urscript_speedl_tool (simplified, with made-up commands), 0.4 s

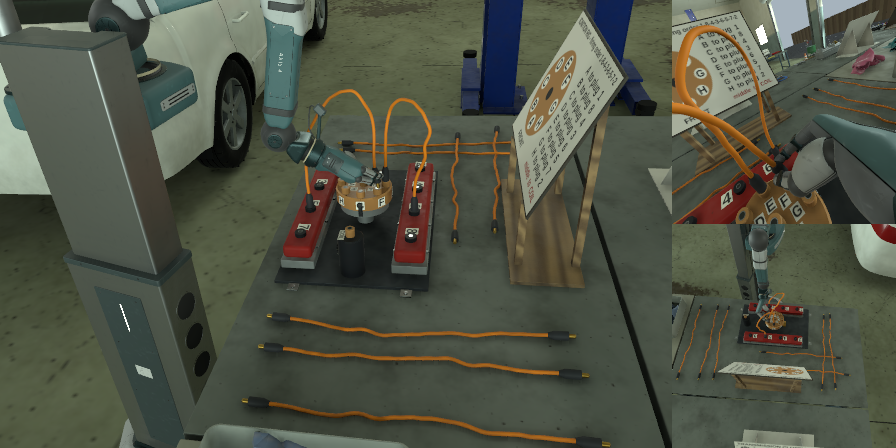R 41 654 1196, 67 55 50, 51 15 -85, 1, tips 7 34 123, 17 56 125, 6 45 62. Base. Camera 1660, -4 55 84, 100 7 0

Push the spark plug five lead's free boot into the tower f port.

speedl(in_tool([-0.002, -0.007, 0.000, 0.07, -0.04, 0.34]), a=5)
rq_move(255)
set_thumb([0.005, 0.002, 0.001])
set_index([0.000, 0.000, 0.000])
set_middle([0.000, 0.000, 0.000])
set_base([0.000, 0.000, 0.000])
